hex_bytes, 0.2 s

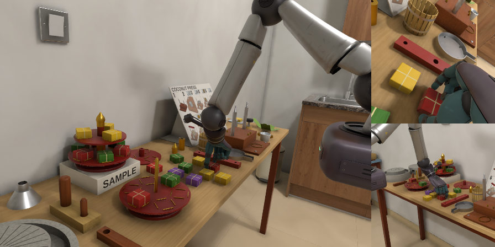R 120 372 875, -12 99 7, 53 0 85, 30, tips 15 16 124, 15 78 125, 6 43 74, -10 40 66, -21 39 60. Base. Camera 395, 2 25 97, 100 -7 0

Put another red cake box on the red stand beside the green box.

800800800800800800AF5800800800800800800800800800800800800800800800800800800
